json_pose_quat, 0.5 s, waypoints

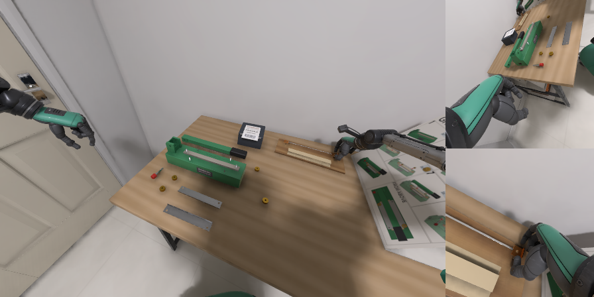R 564 -646 13, 8 11 -99, 80 -60 0, 18, tips 17 24 107, 17 70 108, 7 44 74, -10 40 66, -21 40 59. L 623 382 152, 0 0 -100, -24 97 0, 14, tips 15 -26 124, 15 -67 125, 6 -43 74, -10 -40 66, -21 -39 59. Base. Head -10 33. Camera 149 -15 490, 74 -15 -66, -17 -98 2
{"right": {"position": [0.564, -0.646, 0.013], "rotation": [0.032, -0.892, -0.448, -0.062], "gripper": 0.018, "thumb": [0.017, 0.024, 0.107], "index": [0.017, 0.070, 0.108], "middle": [0.007, 0.044, 0.074], "ring": [-0.010, 0.040, 0.066], "little": [-0.021, 0.040, 0.059]}, "left": {"position": [0.623, 0.382, 0.152], "rotation": [0.001, 0.123, -0.992, 0.001], "gripper": 0.014, "thumb": [0.015, -0.026, 0.124], "index": [0.015, -0.067, 0.125], "middle": [0.006, -0.043, 0.074], "ring": [-0.010, -0.040, 0.066], "little": [-0.021, -0.039, 0.059]}, "base": [0.000, 0.000, 0.000], "head": [-0.174, 0.577]}

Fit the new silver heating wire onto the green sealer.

{"right": {"position": [0.565, -0.643, 0.010], "rotation": [0.031, -0.892, -0.447, -0.062], "gripper": 0.010, "thumb": [0.017, 0.029, 0.106], "index": [0.018, 0.064, 0.107], "ring": [-0.010, 0.041, 0.065], "little": [-0.022, 0.040, 0.059]}, "left": {"position": [0.623, 0.382, 0.151], "thumb": [0.015, -0.027, 0.124], "middle": [0.007, -0.043, 0.073], "ring": [-0.010, -0.040, 0.065]}}
